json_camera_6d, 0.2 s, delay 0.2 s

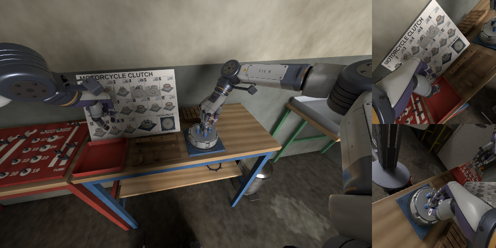R 104 2 562, 0 75 66, -79 40 -46, 10, tips 15 29 124, 15 64 125, 7 43 72, -10 41 65, -22 40 58. L -252 -5 425, 0 76 66, -9 65 -75, 11, tips 15 -28 124, 15 -66 126, 7 -43 74, -10 -40 66, -22 -39 59. Base. Camera 1307, 0 -76 -65
{"right": {"position": [0.104, 0.002, 0.562], "rotation": [0.608, 0.521, -0.599, -0.794, 0.399, -0.458], "gripper": 0.010, "thumb": [0.015, 0.029, 0.124], "index": [0.015, 0.064, 0.125], "middle": [0.007, 0.043, 0.072], "ring": [-0.010, 0.041, 0.065], "little": [-0.022, 0.040, 0.058]}, "left": {"position": [-0.252, -0.005, 0.425], "rotation": [0.996, 0.058, -0.064, -0.086, 0.653, -0.753], "gripper": 0.011, "thumb": [0.015, -0.028, 0.124], "index": [0.015, -0.066, 0.126], "middle": [0.007, -0.043, 0.074], "ring": [-0.010, -0.040, 0.066], "little": [-0.022, -0.039, 0.059]}, "base": [0.000, 0.000, 0.000]}

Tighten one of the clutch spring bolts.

{"right": {"position": [0.104, 0.003, 0.560], "rotation": [1.000, 0.009, -0.009, -0.012, 0.656, -0.754], "gripper": 0.010, "thumb": [0.015, 0.030, 0.124], "index": [0.015, 0.064, 0.125], "middle": [0.006, 0.043, 0.074], "ring": [-0.010, 0.040, 0.066], "little": [-0.021, 0.040, 0.059]}, "left": {"position": [-0.253, -0.004, 0.426], "rotation": [0.996, 0.057, -0.065, -0.086, 0.653, -0.753], "gripper": 0.012, "thumb": [0.015, -0.028, 0.124], "index": [0.015, -0.066, 0.126], "middle": [0.007, -0.043, 0.074], "ring": [-0.010, -0.040, 0.066], "little": [-0.021, -0.039, 0.060]}, "base": [0.000, 0.000, 0.000]}
